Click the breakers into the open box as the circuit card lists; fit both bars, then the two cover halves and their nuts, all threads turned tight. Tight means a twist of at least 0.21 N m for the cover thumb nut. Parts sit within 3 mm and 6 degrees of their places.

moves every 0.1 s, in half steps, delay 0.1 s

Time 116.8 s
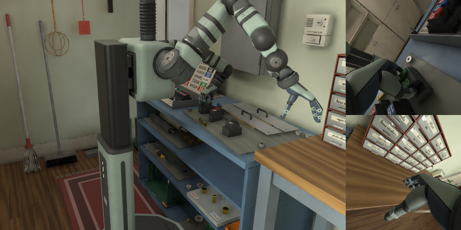C520 R601581473500600500598500479081t513490603i518589604m503590605r489590602e551496524 L549626655501600501597499524029t513491604i513435605m506463561r491466555e524548631

Lt501482498i502515497m499500500r500500499
Lt502467492i504529490m500500498r500500497
Lt504458485i506539482m500500497
hold
L496504500t504458484i506539481m500500497r500500498
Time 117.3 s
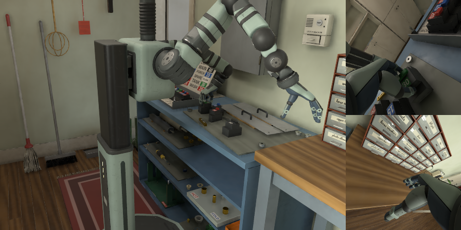C520 R601581473500600500598500479081t513490603i518589604m503590605r489590602e552496525 L548626655501600501597499524025t513488604i513438605m505463559r491466553e524548631

Lr500500498
Lm500500497r500500498
L496500500
L494484502500502500500m500500498r500499498
L492462507500506500500m500500498
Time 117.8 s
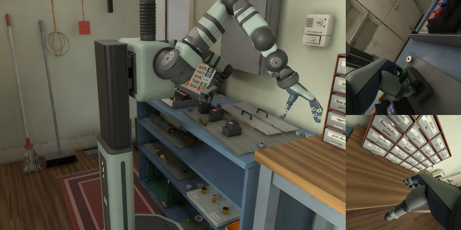C520 R601581473500600500598500479081t513490603i518589604m503590605r489590602e551496524 L548625655501600501597499524024t513487604i513438605m505463555r491466550e524547631

L486436521500518498500
L475422536500534498500m500499498r500499498
L462430555500552498500
L453450572500564498500
L450470582500570498500
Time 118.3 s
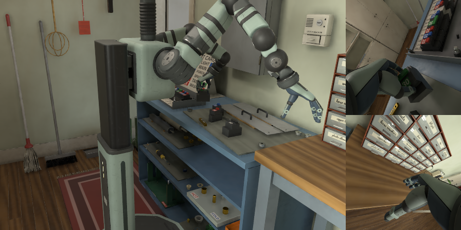C520 R601581473500600500598500479081t513490603i518589604m503590605r489590602e551496524 L541608668503600500599497486025t512487604i513438605m505462553r491464547e518526634

L450488582498572498500
L450496582498572496500
L452498580500572496500
L452498582500572496500
L454498582500572498500
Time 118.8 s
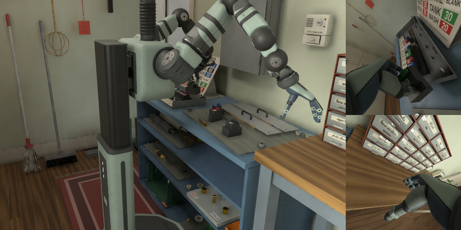C520 R601581473500600500598500479081t513490603i518589604m503590605r489590602e552496524 L529606688504600497572495431025t512487604i513438605m505462553r491464547e508513642

L454498582500572498500
L454498584498572498500
L454500584498570498500
L454500584498570498500
L456498584498570498500
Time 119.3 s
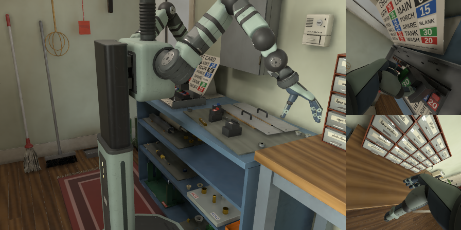C520 R601581473500600500598500479081t513490603i518589604m503590605r489590602e552496524 L516606713500600492505492400025t512487604i513438605m505462553r491464547e486506656

L456498584500572498500
L456498582500572500500
L456498584498572500500t506459484
L460498581498570500500
L458500579500570500500
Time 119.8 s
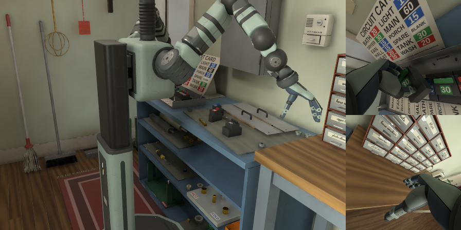C520 R601580474500600500598500479081t513490603i518589604m503590605r489590602e552496524 L505606734495600491447490416025t513487604i513438605m505462553r491464547e470511668

L460500573500566500500
L463502565500560500500
L472516548502544500500
L478532532502528500500
L489546513502514500500
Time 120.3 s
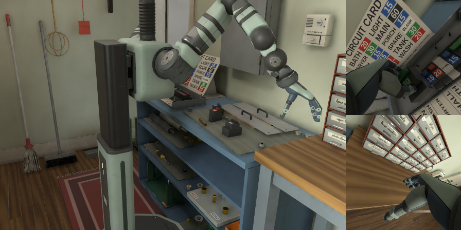C520 R601580474500600500598500479081t513490603i518589604m503590605r489590602e552496524 L496609751490599495411489455025t514487604i513438605m505462553r491464547e459533680

L494558502
L498550498
L498536498
L500516498
L500504498
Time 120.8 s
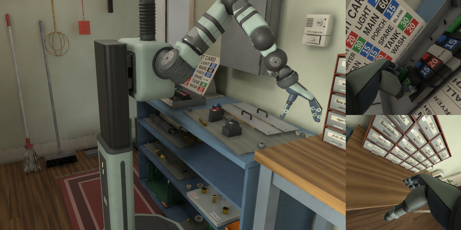C520 R601581474500600500598500479081t513490603i518589604m503590605r489590602e552496524 L495622752490599495409489459025t515487604i513438605m505462553r491464547e458548682

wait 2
Lt503459484
hold
L502498496
L504498496
hold
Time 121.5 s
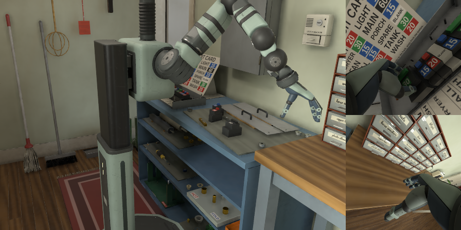C520 R601580474500600500598500479081t513490603i518589604m503590605r489590602e552496524 L495622752490599495410489459025t514487604i513438605m505462553r491464547e459548682

hold
hold
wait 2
L500498496
hold
Lt502459484
